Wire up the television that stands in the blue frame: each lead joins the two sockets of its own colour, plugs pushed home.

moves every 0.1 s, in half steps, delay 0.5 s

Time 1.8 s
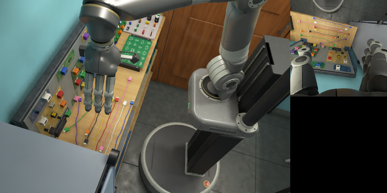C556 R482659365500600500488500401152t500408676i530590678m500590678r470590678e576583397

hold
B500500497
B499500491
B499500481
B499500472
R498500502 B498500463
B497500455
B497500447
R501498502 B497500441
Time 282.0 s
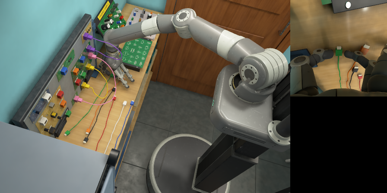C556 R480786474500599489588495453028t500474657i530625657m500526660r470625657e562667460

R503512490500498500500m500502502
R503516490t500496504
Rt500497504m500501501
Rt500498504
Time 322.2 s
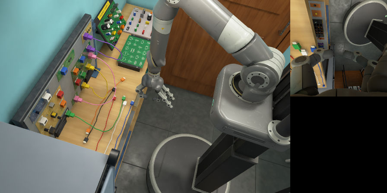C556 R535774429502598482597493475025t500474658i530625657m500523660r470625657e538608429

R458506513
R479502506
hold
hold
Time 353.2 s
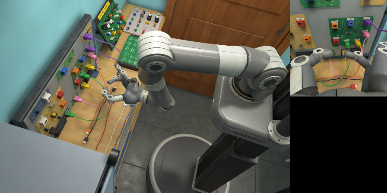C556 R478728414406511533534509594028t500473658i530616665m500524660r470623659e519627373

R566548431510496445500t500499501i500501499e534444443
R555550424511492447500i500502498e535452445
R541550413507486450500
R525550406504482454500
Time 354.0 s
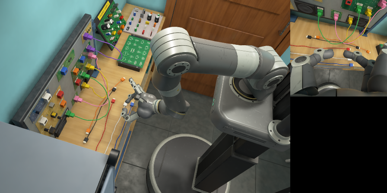C556 R503744395428562533524478594024t500475658i530623659m500523660r470625657e529607355

R454534408492450471500
R444530412492446473500
R438526418493444475500
R435522426492444477500
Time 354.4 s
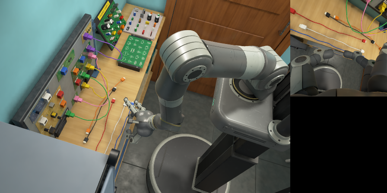C556 R507754376443579525502471596025t500475658i530623659m500523660r470625657e534602347

R432518436494442479500
R431516444498442482500
R429514456501444485500
R429512469503450486500
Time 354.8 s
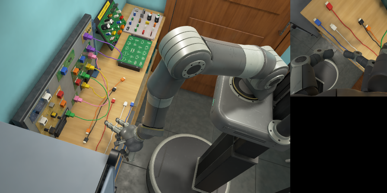C556 R497764351460592501456480587025t500475658i530623659m500523660r470625657e532602351

R428512488505464492500
R431516504505476496500
R445518507501488497500
R458516509500496500500
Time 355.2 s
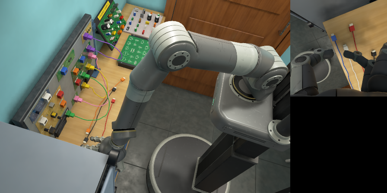C556 R483769335479597485420492559025t500475658i530623659m500523660r470625657e526609361

R477508506
R494502502
hold
hold
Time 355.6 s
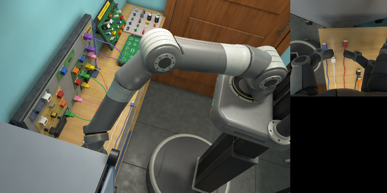C556 R468772331491598485405497532025t500475658i530623659m500523660r470625657e521621367

R500514500
R500528500
R503536501
R501536502
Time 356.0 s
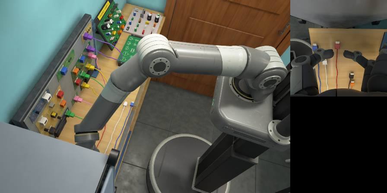C556 R462774332492599485405497531025t500475658i530623659m500523660r470625657e520626369

R503534501
R500528500
R502522499
R500514500
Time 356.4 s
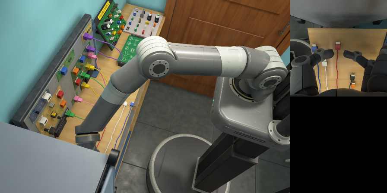C556 R462777332492599485405497531025t500475658i530623659m500523660r470625657e519629369

R500508500
hold
hold
Rt500504501i500502498m500496500
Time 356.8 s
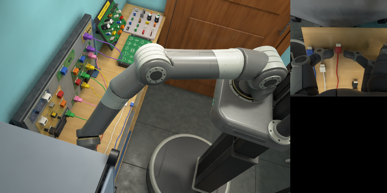C556 R462784333492599485405497531025t500475658i530623659m500523660r470625657e519636368

hold
Rt500504501m500496500
Rt500503501m500496500
Rm500496501
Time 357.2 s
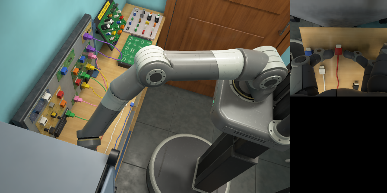C556 R463786333492599485405497531024t500475657i530623659m500523660r470625657e519637368

Rt500497501m500499501
Rt500499500i500502498m500499499r500499501
Rt500501500i500499501m500496498r500496504
Rt500503499i500494505m500495497r500493506
Ri500491507r500492507
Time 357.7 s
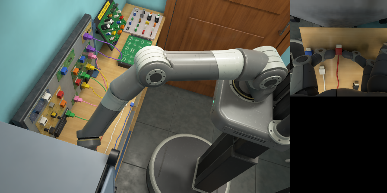C556 R463786332492599485405497531016t500479657i530622659m500518659r470625657e519637368

R501502502t500504500i500491507m500494498r500492506
R503496501i500492506r500492506
R502486499t500504499i500493505r500492506
R502474499t500505499m500493498r500492506
R500466500t500504499i500498501m500494498r500492505
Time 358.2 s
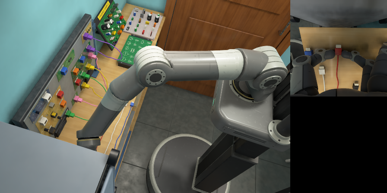C556 R462786332492599485405497531015t500479656i530621660m500517659r470623659e519637368

R500464500t500502499m500497499r500492505
R500474500t500502499i500502499r500494504
R502488499i500501499r500495503
R500498500i500501499r500498501
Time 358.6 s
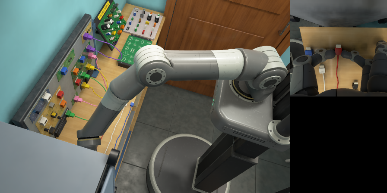C556 R462785333491599485405496531014t500479657i530611668m500516659r470617663e519635368

Ri500503498r500500499
Ri500501499r500502498
R500486500496504501500
R499464503488510502500i500500499r500502499
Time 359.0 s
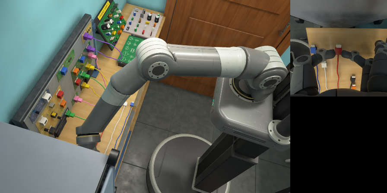C556 R462778333491598485405496531014t500480657i530608670m500517660r470608670e519629368

R498440505481516505500i500499500
R498420505477520508500i500498501
R498408505474524510500i500497502
R498404505472526510500t500503499i500496502m500496498r500498501
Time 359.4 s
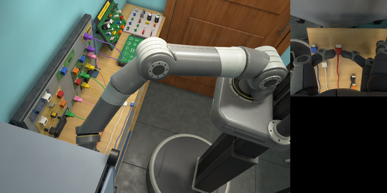C556 R462778333492599485405497531014t500480657i530611668m500517660r470605671e519629369

R496404506473526512500i500494503m500495498r500495503
R494404507473526514500t500504498i500493504m500494497r500493504
R492404507474526516500i500493504m500493497r500493504
R489404506475526518500t500505498i500494503r500493504
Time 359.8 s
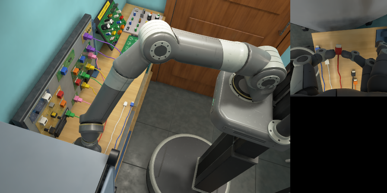C556 R462765333485595474409497542014t500480657i530609669m500517660r470607670e521618379

R488406507477526519500i500495503r500494503
R486408507479526518500i500496502m500492497e538466550
R484410508480526520500e535468538
R482410509482526521500e533472533
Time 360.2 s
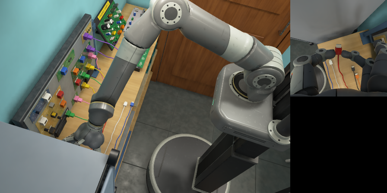C556 R460744334469586461420499560014t500480657i530603672m500517660r470603672e527604398

R480412509484526521500e530474523
R480416509485526523500e526474514
R479418508487524522500e522476507
R481422507489522521500e517478500
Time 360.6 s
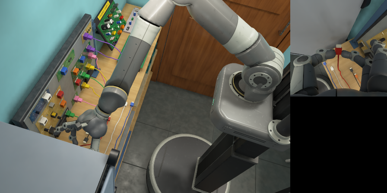C556 R457722336449574456434499575013t500480657i530596676m500517660r470596676e536595412

R482430509490520521500e515480495
R484436508492520520500e512482491
R487444505493516515500
R490456502496512512500
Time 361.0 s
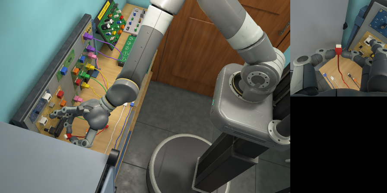C556 R453702338429558460451500587013t500480657i530595676m500516660r470595676e543587416

R493472505497510510500t500504498i500499500m500493496r500499500
Rm500494497
Rt500502499i500503499m500496498r500503499
Ri500508497r500507497
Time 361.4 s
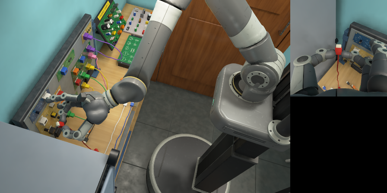C556 R449687340417546468464500593013t500480657i530595676m500516660r470595676e547582415

R500500500i500509496m500496498r500509496
Ri500507496r500508496
Ri500505497r500506497
hold
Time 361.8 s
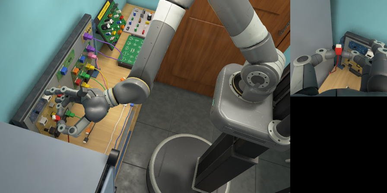C556 R447678341411538474472500596013t500480657i530594676m500516660r470594676e548580414

hold
Ri500502499r500501499
hold
hold
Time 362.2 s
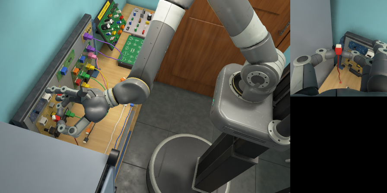C556 R447678341411537474472500596014t500480657i530602673m500517660r470602673e548581414

hold
hold
hold
hold
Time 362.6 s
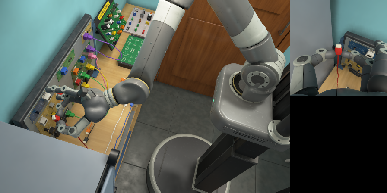C556 R447679341411537474472500596014t500480657i530605671m500517660r470606671e548581414

hold
hold
hold
hold
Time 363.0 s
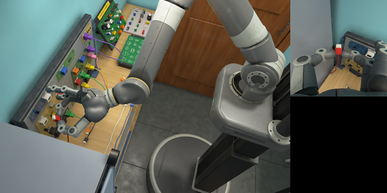C556 R447679341411537474472500596014t500480657i530607670m500517660r470607670e548581414

hold
hold
hold
hold
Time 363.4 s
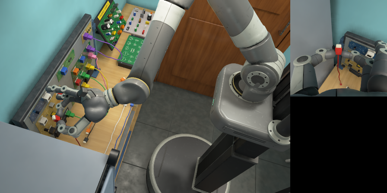C556 R447679341411537474472500596014t500480657i530607670m500517660r470607670e548581414

hold
hold
hold
hold
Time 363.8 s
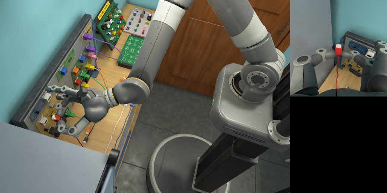C556 R447679341411537474472500596014t500480657i530607670m500517660r470607670e548581414

hold
hold
hold
hold
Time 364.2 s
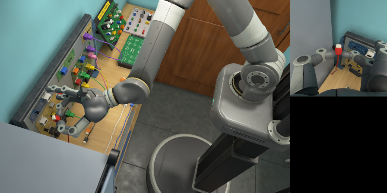C556 R447679341411537474472500596014t500480657i530607670m500517660r470607670e548581414

hold
hold
hold
hold
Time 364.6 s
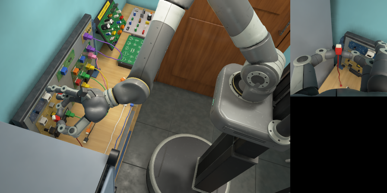C556 R447679341411537474472500596014t500480657i530607670m500517660r470607670e548581414

hold
hold
hold
hold
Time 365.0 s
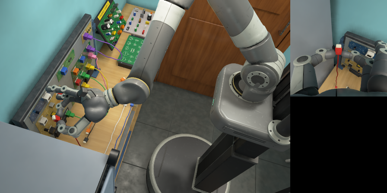C556 R447679341411537474472500596014t500480657i530607670m500517660r470607670e548581414

hold
hold
hold
hold
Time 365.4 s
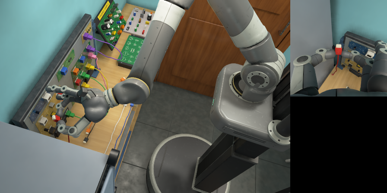C556 R447679341411537474472500596014t500480657i530607670m500517660r470607670e548581414

hold
hold
hold
hold
